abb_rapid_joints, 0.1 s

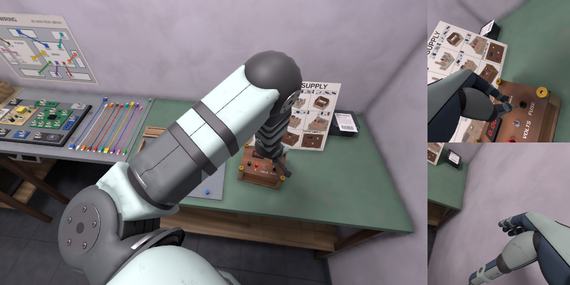R joints 166 -1 -85 100 -79 -37 -11, 332 -455 549, 0 0 -100, 100 0 0, 81, tips 13 -10 103, 18 89 104, 3 90 105, -11 90 102. L joints 119 -10 -2 101 -3 19 7, 556 158 137, 0 0 -100, -100 5 0, 0, tips 12 -32 104, 14 -46 106, 6 -38 54, -9 -35 49. Torso joints 838. Base. Head 43 52. Camera 109 49 764, 45 42 -79, 69 -73 0
T_ROB_R: MoveAbsJ [165.6,-1.3,-85.3,100.0,-78.7,-37.2,-10.8], vmax, fine, tool0;
T_ROB_R: g_MoveTo 80.6;
T_ROB_R: Set_thumb [12.5,-10.3,103.3];
T_ROB_R: Set_index [17.8,89.0,104.3];
T_ROB_R: Set_middle [3.3,89.6,105.3];
T_ROB_R: Set_ring [-10.5,89.9,102.2];
T_ROB_L: MoveAbsJ [118.8,-9.7,-2.2,101.2,-2.6,19.5,6.6], vmax, fine, tool0;
T_ROB_L: g_MoveTo 0.0;
T_ROB_L: Set_thumb [12.1,-31.9,104.4];
T_ROB_L: Set_index [13.5,-45.7,106.0];
T_ROB_L: Set_middle [5.6,-37.9,53.9];
T_ROB_L: Set_ring [-9.0,-35.2,48.6];
Set_torso [837.8];
Set_base [0.0,0.0,0.0];
Set_head [43.3,51.9];

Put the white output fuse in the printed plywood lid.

T_ROB_L: MoveAbsJ [118.4,-9.9,-1.7,100.1,-2.1,18.9,7.3], vmax, fine, tool0;
T_ROB_L: Set_thumb [14.4,-40.1,101.9];
T_ROB_L: Set_index [14.9,-36.4,102.9];
T_ROB_L: Set_middle [5.6,-37.9,53.8];
T_ROB_L: Set_ring [-9.0,-35.2,48.5];
